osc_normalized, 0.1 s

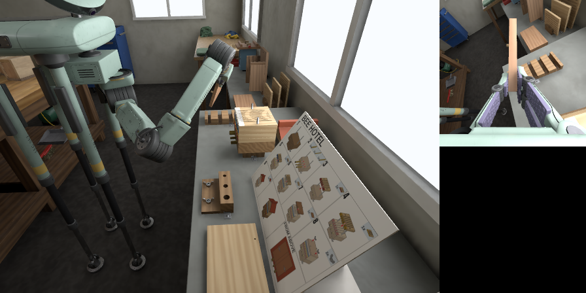R 642 23 264, 0 81 -59, 89 -27 -36, 13. Base. Camera 598 -927 568, 3 83 -56, 100 -5 -2

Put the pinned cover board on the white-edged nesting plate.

[0.039, -0.091, 0.014, 0.090, 0.080, -0.079, 0.99, 0.000, 0.000, 0.000]
